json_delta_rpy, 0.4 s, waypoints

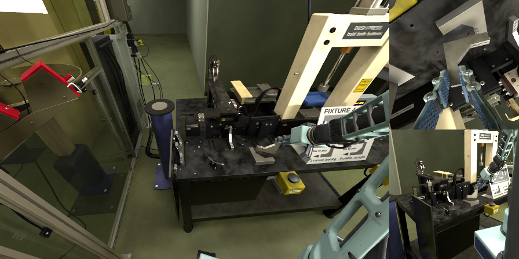R 578 -109 123, 60 21 -77, -13 98 17, 20. Base. Camera 3 156 611, 74 19 -65, 25 -97 0

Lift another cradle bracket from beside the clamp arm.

{"arm": {"position": {"x": 19.3, "y": -23.6, "z": -15.5}, "rotation": {"roll": -6.9, "pitch": -11.1, "yaw": 10.3}, "grip": 0.01}, "base": {"forward": 0.0, "left": -0.2, "turn_left": 0.0}}
